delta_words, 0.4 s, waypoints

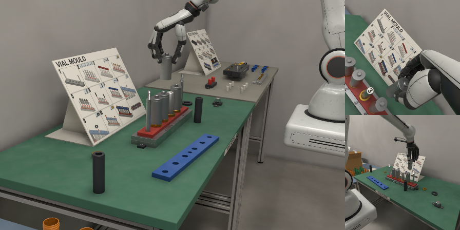R -8 228 1457, -2 100 1, -100 -2 1, 34, tips 21 41 176, 30 95 178, 6 97 178, -17 89 173, -40 92 155. Base. Camera 480, 2 30 95, 100 -5 0

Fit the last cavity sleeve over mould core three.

R right 19 down 18 near 62 tipnear 1 ccw 5 tipright 1 close 15t503529490i499480494m501489496r500500500l500500500 B500500500
